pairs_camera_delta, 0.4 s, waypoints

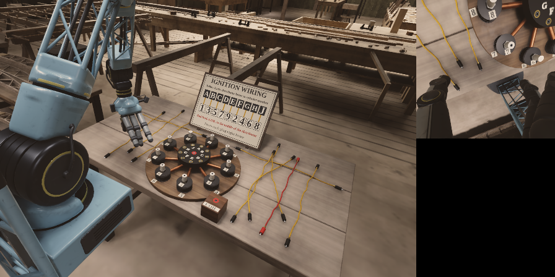R -334 -20 1073, 3 89 46, 60 36 -71, 152, tips 0 -90 176, 30 125 157, 0 88 178, -30 125 157. Base. Camera 1621, 6 -82 -56

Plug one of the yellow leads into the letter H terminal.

position x=-6 y=+56 z=+39 grip=-27 thumb thumb_x=+0 thumb_y=+15 thumb_z=-1 index index_x=+0 index_y=+0 index_z=+0 middle middle_x=+0 middle_y=-17 middle_z=-1 ring ring_x=+0 ring_y=+0 ring_z=+0 | base forward=+0 left=+0 turn_left=+0.0
